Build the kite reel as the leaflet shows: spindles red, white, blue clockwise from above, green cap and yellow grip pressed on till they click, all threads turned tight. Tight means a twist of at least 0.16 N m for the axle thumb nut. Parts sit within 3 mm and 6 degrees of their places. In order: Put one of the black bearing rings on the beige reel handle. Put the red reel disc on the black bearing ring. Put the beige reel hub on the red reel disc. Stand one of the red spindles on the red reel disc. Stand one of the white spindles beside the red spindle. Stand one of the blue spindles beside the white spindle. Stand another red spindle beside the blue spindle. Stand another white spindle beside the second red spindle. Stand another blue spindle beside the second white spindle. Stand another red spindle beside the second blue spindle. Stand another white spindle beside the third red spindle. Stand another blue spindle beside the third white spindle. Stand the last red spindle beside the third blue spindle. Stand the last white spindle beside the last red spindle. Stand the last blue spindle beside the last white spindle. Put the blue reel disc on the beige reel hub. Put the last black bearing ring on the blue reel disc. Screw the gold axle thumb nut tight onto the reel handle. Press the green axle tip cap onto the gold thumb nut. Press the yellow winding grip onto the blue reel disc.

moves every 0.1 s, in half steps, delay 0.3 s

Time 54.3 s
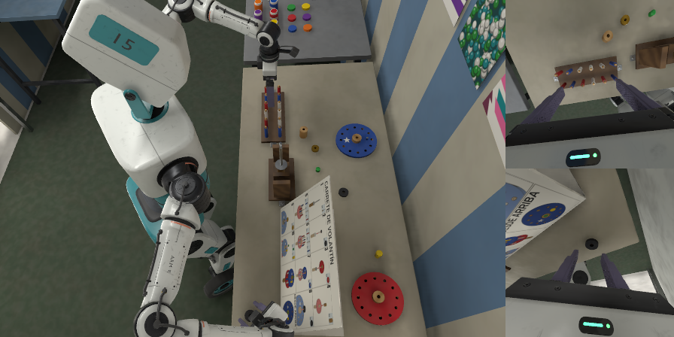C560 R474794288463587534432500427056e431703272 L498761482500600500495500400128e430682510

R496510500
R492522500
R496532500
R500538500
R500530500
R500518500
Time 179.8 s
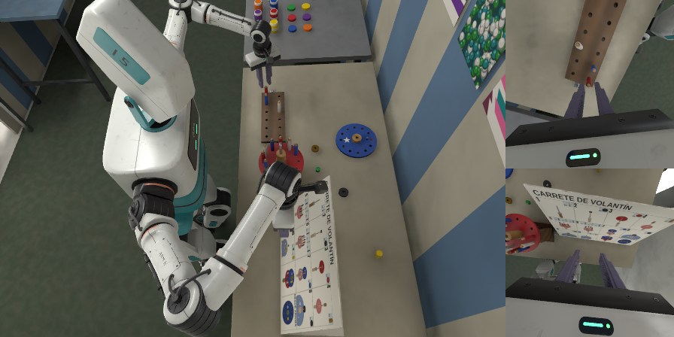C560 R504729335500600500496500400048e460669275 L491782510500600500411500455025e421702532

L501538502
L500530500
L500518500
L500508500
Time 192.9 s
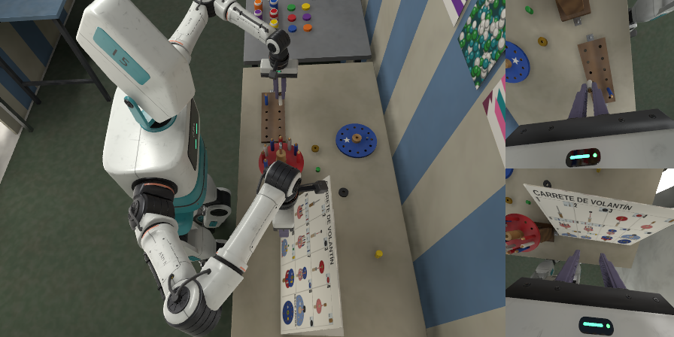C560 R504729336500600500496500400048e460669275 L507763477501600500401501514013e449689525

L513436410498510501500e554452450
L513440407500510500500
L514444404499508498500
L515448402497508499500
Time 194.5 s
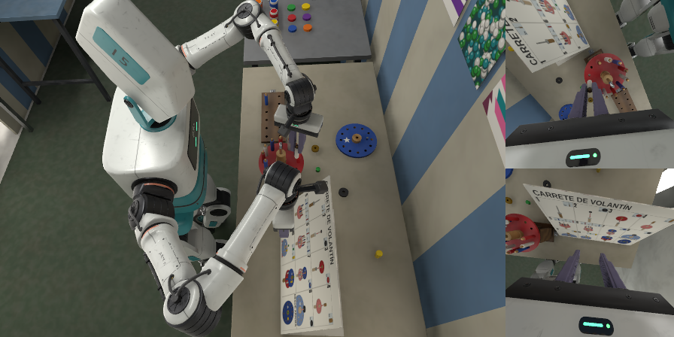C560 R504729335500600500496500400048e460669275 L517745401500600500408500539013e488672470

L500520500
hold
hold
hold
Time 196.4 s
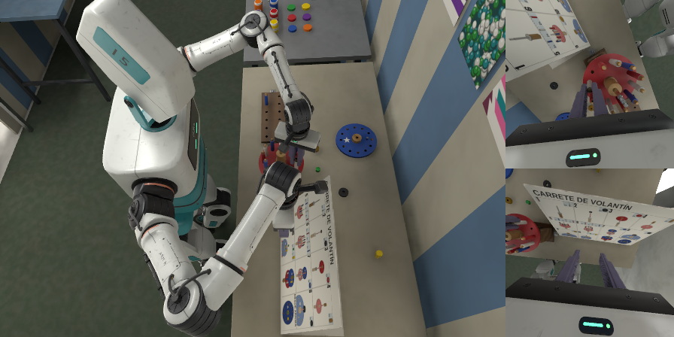C560 R504729335500600500496500400048e460669275 L517759401500600500408500539013e490679471

L500500500
hold
hold
hold
L500486500
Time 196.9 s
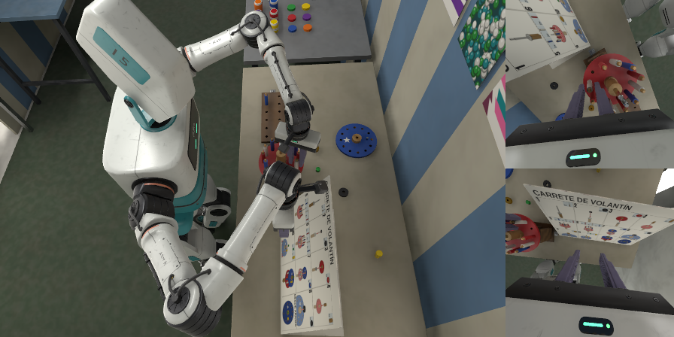C560 R504729335500600500496500400048e460669275 L517759401500600500408500539025e490679470

L500468500
L499442503
L498420508500498500500e484460508
L493412528500496500500e475454525
L487422551e471462544
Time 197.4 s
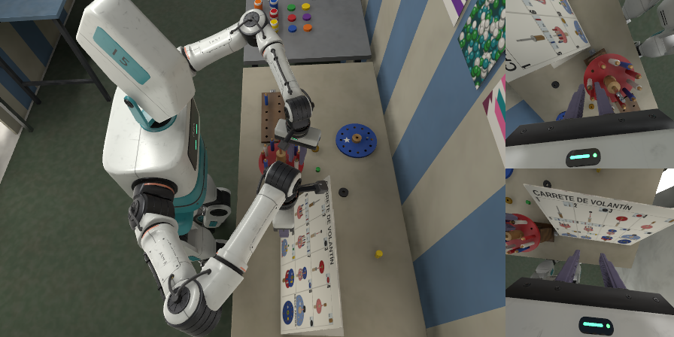C560 R504729335500600500496500400048e460669275 L517752402500600500408500539025e489676471

L479448576501496502500e467480568
L473476594501496502500e461494585
L471500602501496502500e456506593
L472516604501496502500e452516590
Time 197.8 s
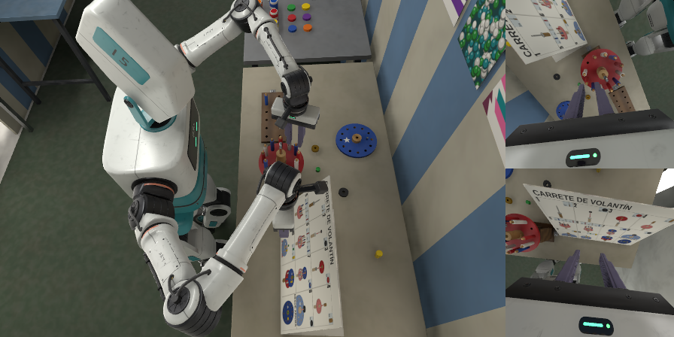C560 R504729335500600500496500400048e460669275 L514736412501600500407501536025e483668481

L472528604501496502500e449526588
L472534599501496502500e444530584
L473540597501496502500e443534575
L473544597501494502500e439536568
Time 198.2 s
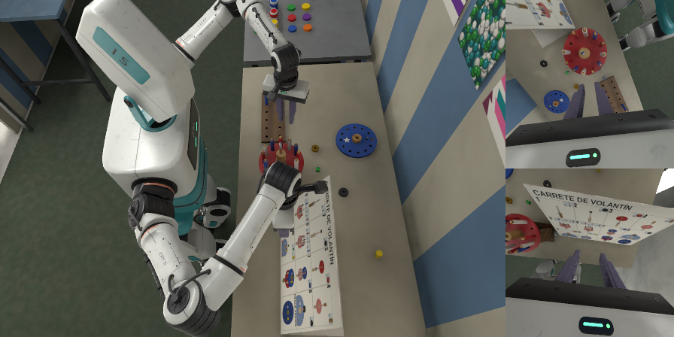C560 R504729335500600500496500400048e460669275 L508738435501600500406501533025e472672501

L474546596
L475548593502496499500
L474552591503496501500
L476554590501496502500
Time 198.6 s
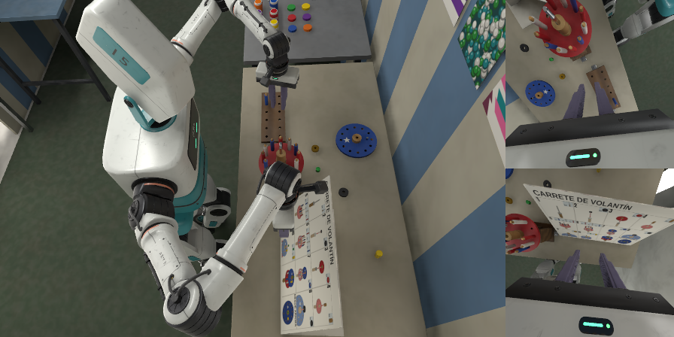C560 R504729335500600500496500400048e460669275 L503748456500600499405500530025e458680517

L476558590501496502500
L476560587500494500500
L475562586
L477562585503496501500
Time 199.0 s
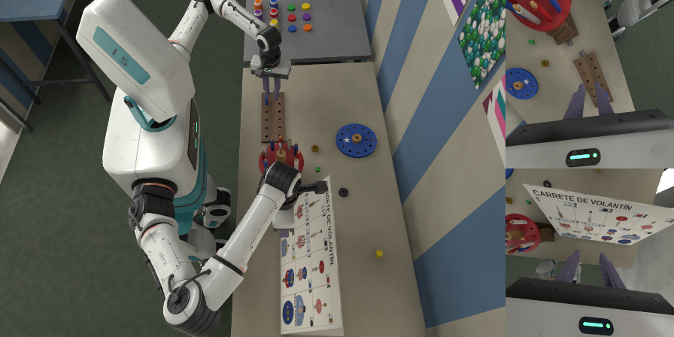C560 R504729335500600500496500400048e460669275 L498760476500600499404500527025e442691528

L481564575503496501500
L483562564502496499500
L488550542
L494534520500498500500
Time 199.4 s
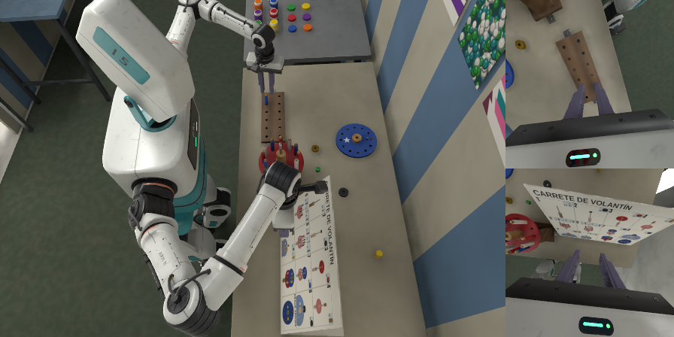C560 R504729335500600500496500400048e460669275 L493774494500600499403500524025e428699532

L499516506
hold
hold
hold
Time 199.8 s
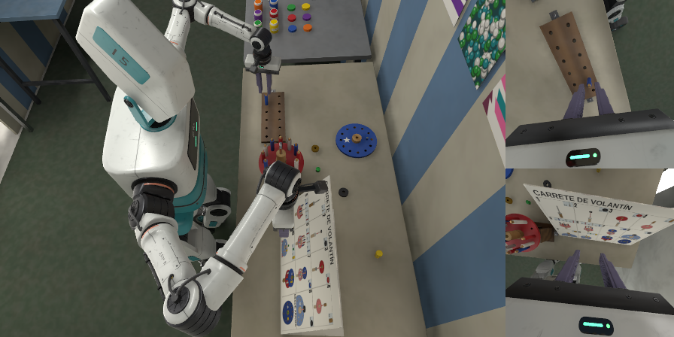C560 R504729335500600500496500400048e460669275 L491782500500600499403500523025e424701532

hold
L503510501
L506522501
L504532500
L500538500
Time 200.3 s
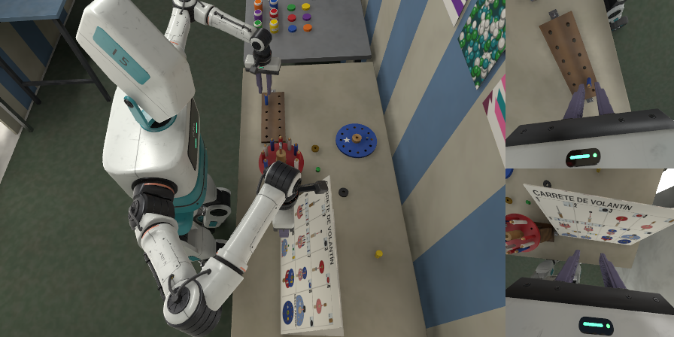C560 R504729335500600500496500400048e460669275 L491782500500600499403500523025e425701532

L500530500502500499500
L500518500
L500508500
hold
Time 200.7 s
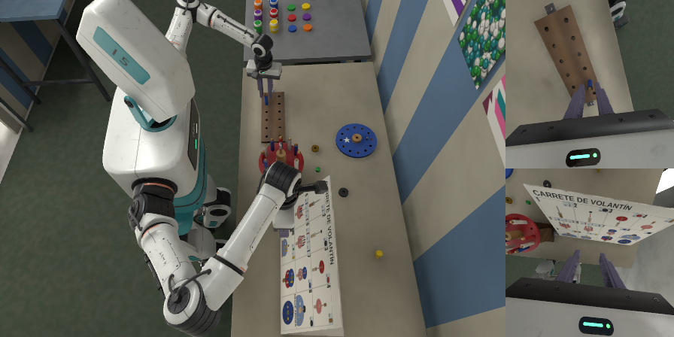C560 R504729335500600500496500400048e460669275 L492790500500600500403500523025e427701532

hold
L500500500500500500483
hold
hold
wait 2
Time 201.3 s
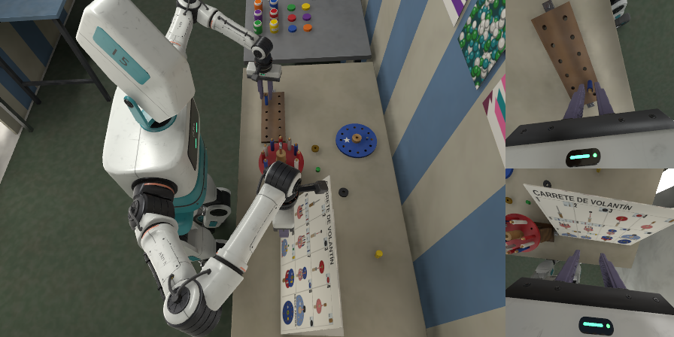C560 R504729335500600500496500400048e460669275 L492791500500600500403500523025e427701532

hold
L500500500500500500495
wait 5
L500486500
L501468497
L503444482500506500500
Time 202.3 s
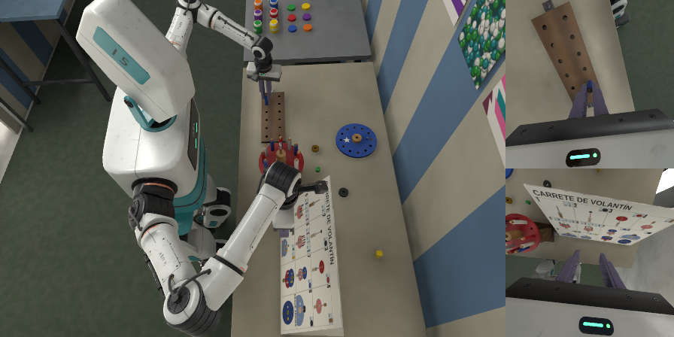C560 R504729335500600500496500400048e460669275 L492791500500600500403500523013e427701532

Re500500500 L508426464500512500500e513482499
L513420445501514502500e533476496
L515420432499516503500e544468492
L514426423499516503500
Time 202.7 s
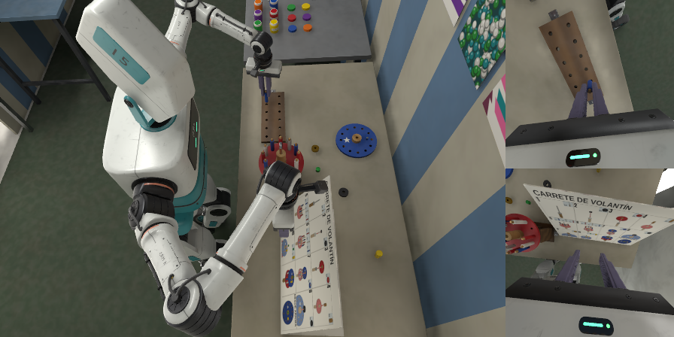C560 R504729336500600500496500400048e460669275 L493779496501600500404501527013e427699532

L516426420500516500500
L517430417498516501500
L517432417498516501500
L519434416498516501500
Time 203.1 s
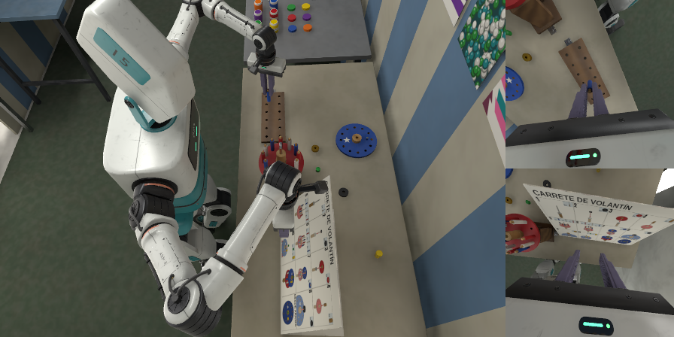C560 R504729335500600500496500400048e460669275 L496762480500600501408500538013e439692529

L517436414498516501500
L518438411499516498500e565448448
L518440411499516498500e560448444
L517440410498518501500e557452439
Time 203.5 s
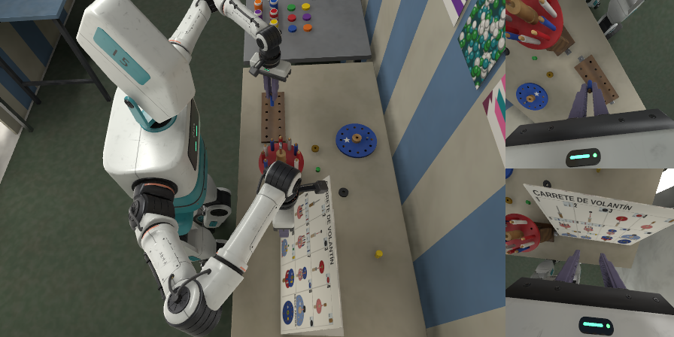C560 R504729335500600500496500400048e460669275 L499748461499600500413499549013e454682521

L519444409498518501500e555458433
L519446406499516498500e550460429
L519448406499516498500e547462424
L518450404497516499500e542466420
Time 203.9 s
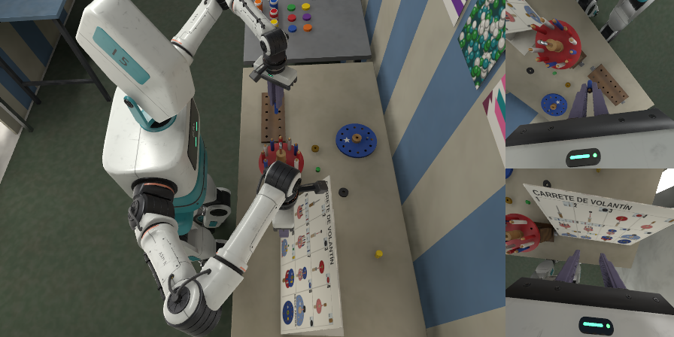C560 R504729335500600499496499400048e460669275 L503735442499600501420499560013e467671507

L520454403497516499500e539472415
L521460400499516498500e536476410
L521470400500516500500e531482406
L519488406500516500500e527492410
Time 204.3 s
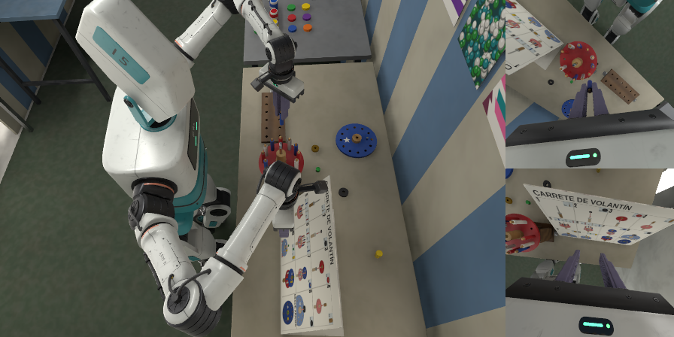C560 R504729335500600499496499400048e460669275 L507724420500600500428500570013e476663488

L517510414499514498500e524504424
L512544443496510498500e522518456
L507574472497508499500e520532487
L505596492e521540504
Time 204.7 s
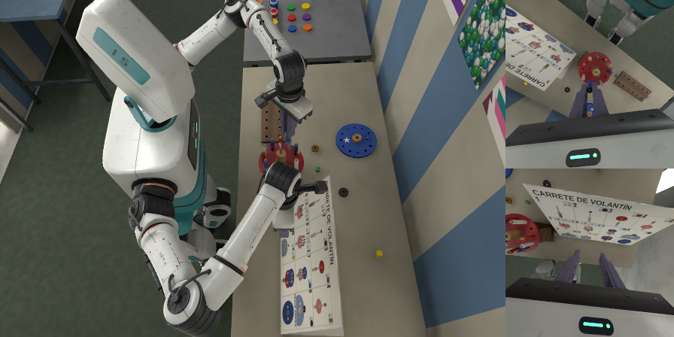C560 R504729335500600500496500400048e460669275 L511721400499600501437499577013e483661468

L501606497e520542506
L498604501e517542508
L498592501
L500566500
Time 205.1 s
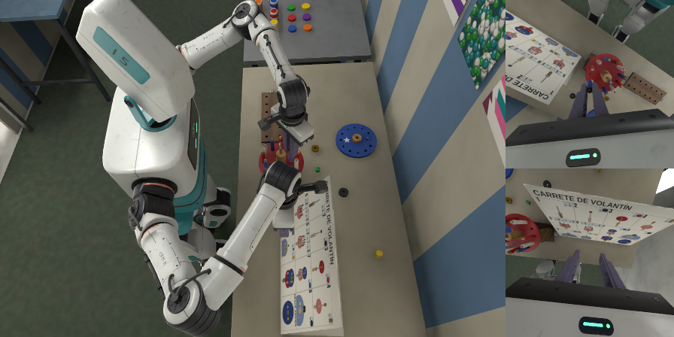C560 R504729336500600500496500400048e460669275 L512740396499600500440499580013e487669466

L500540500
L500520500
hold
hold
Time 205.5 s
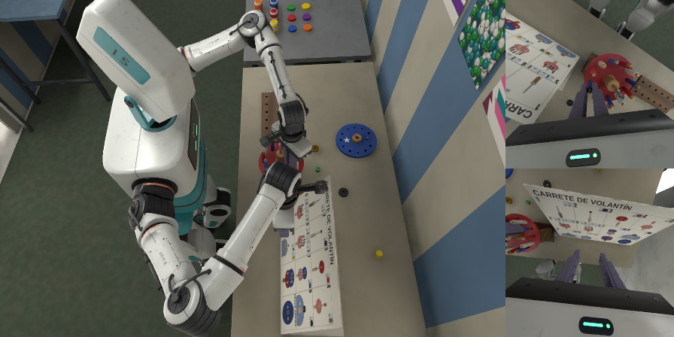C560 R504729335500600500496500400048e460669275 L512755396499600500440500580013e490677467

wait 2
L498500501
L498504501
L501506502
L500508500
L500508500
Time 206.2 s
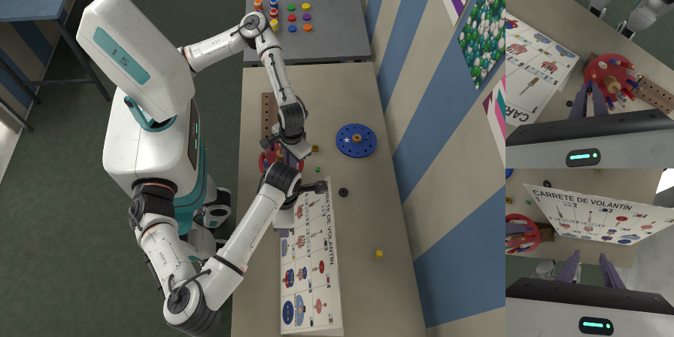C560 R504729335500600500496500400048e460669275 L511756396500600500439500580013e490677467

L500510500
L500510500
L500508500
L500506500
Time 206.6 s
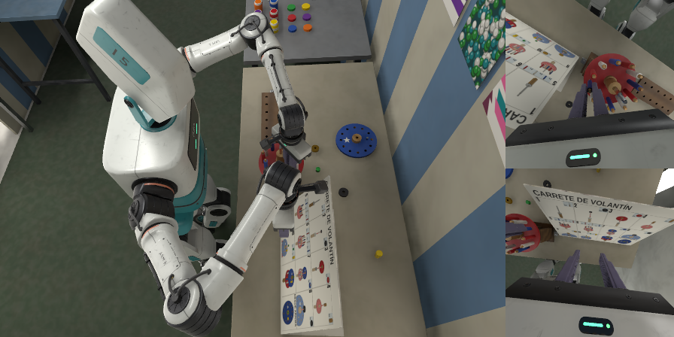C560 R504729335500600500496500400048e460669275 L512758396500600500439500580013e490678467

hold
hold
hold
L500500500500500500512
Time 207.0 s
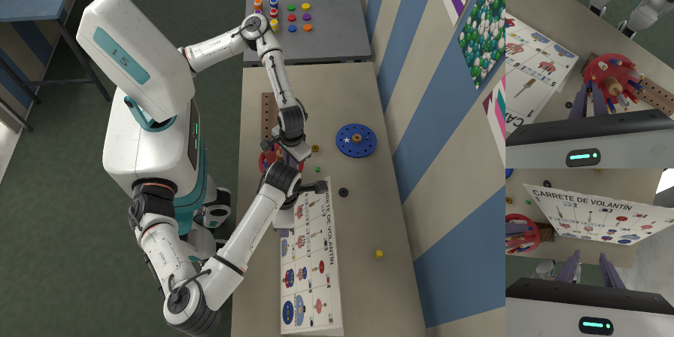C560 R504729335500600500496500400048e460669275 L512759396499600500439500580013e490679467

hold
hold
hold
hold
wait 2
